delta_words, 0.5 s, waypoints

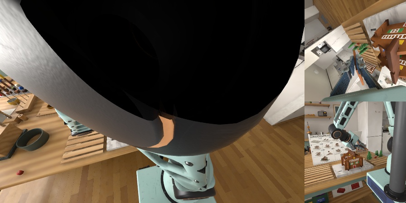R -26 416 325, 69 49 54, -62 78 8, 7. Base. Camera 1387, 0 72 70, 100 0 0

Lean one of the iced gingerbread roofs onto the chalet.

R left 23 down 20 near 62 tipnear 6 ccw 11 tipright 10 close 7 B500500500
